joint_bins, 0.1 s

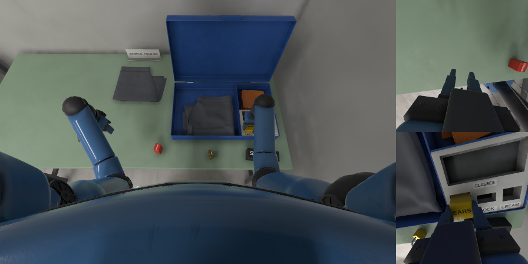R joints 7 9 84 0 -93 -7, 491 -268 80, 0 0 -100, -1 -100 0, 45. L joints 31 8 100 3 -104 -51, 441 423 162, 9 0 -100, -35 -94 -3, 30. Torso joints 790. Base. Head 0 66. Camera 90 0 912, 41 0 -91, 0 -100 0

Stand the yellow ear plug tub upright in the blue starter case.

128 128 125 128 130 128 95 128 128 128 128 128 128 80 128 128 128 128 128 128
